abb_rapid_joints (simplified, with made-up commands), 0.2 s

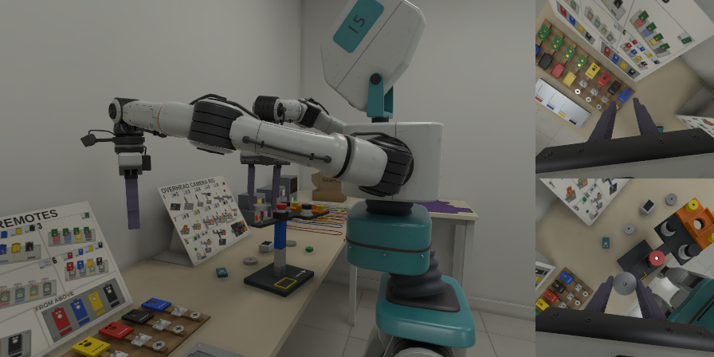R joints 117 -7 -93 86 -69 94 150, 362 85 253, 12 -13 -98, -85 -53 -4, 51. L joints 106 32 -100 51 -78 97 66, 601 309 235, 0 -1 -100, 73 -68 0, 39. Torso joints 355. Base. Camera 13 863 429, 39 -91 -12, -92 -39 0
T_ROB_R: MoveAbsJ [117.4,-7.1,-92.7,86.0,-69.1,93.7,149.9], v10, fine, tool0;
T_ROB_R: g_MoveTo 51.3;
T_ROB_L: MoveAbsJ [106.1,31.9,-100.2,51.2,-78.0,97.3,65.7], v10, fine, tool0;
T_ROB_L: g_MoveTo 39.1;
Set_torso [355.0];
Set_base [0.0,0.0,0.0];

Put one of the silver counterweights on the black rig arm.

T_ROB_R: MoveAbsJ [117.0,-7.1,-93.1,86.4,-69.5,93.2,150.1], v30, fine, tool0;
T_ROB_R: g_MoveTo 41.3;
